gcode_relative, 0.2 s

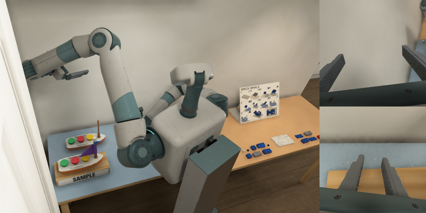R 592 -209 101, 65 -37 -66, -50 -87 -1, 39. L 668 160 640, 31 -91 -27, -90 -18 -41, 128. Camera -400 641 1317, 54 -56 -63, -65 -75 11

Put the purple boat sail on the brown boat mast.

T1 G91 G1 X-7.5 Y-17.8 Z-1.2 A-0.6 B-0.1 C-8.2 S38.8
